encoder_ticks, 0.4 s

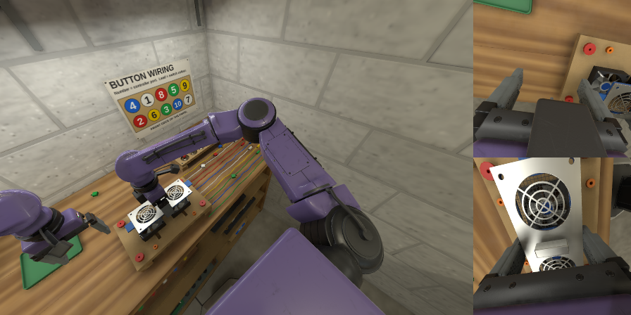R joints 108 17 68 92 -47 -88 -3, 486 -13 112, 0 -1 -100, -99 -14 0, 87. L joints 135 36 37 107 -38 -73 75, 488 200 135, 0 -1 -100, 14 -99 1, 94. Torso joints 774. Base. Camera 112 -49 630, 53 -44 -72, -63 -77 0
3272,2245,2827,3094,1512,1042,2011,87,3586,2456,2470,3264,1613,1217,2897,94,774,0,0,2048

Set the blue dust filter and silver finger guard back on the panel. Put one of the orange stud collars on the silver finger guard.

3262,2214,2825,3072,1506,1057,2013,77,3588,2459,2466,3264,1613,1213,2893,94,774,0,0,2048
